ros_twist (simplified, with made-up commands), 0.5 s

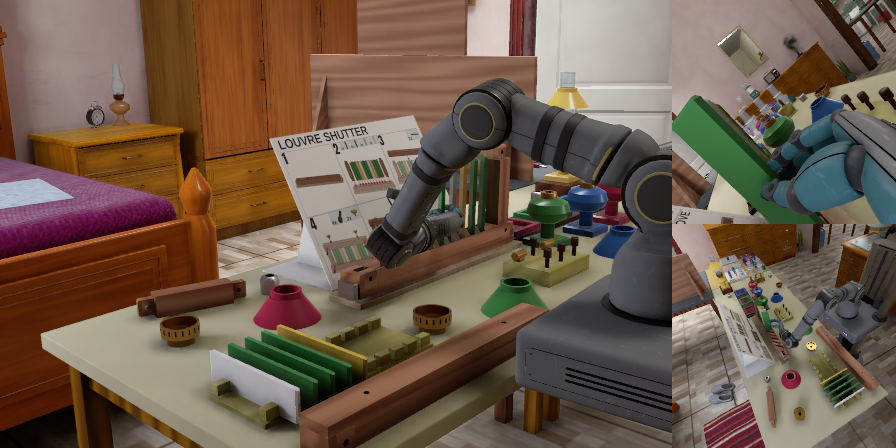R 544 -205 123, 63 -78 0, -78 -63 -1, 2, tips 12 32 104, 20 48 105, 6 47 105. Base. Camera -262 1008 479, 64 -72 -25, -75 -66 -3

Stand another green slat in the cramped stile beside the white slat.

twist: {linear: {x: 0.000, y: 0.000, z: 0.000}, angular: {x: 0.00, y: 0.00, z: 0.00}}
gripper: {position: 0.006}
thumb: {thumb_x: -0.002, thumb_y: -0.027, thumb_z: 0.008}
index: {index_x: 0.002, index_y: 0.012, index_z: 0.003}
middle: {middle_x: 0.001, middle_y: 0.014, middle_z: 0.005}
cmd_vel: {linear: {x: 0.000, y: 0.000}, angular: {z: 0.000}}
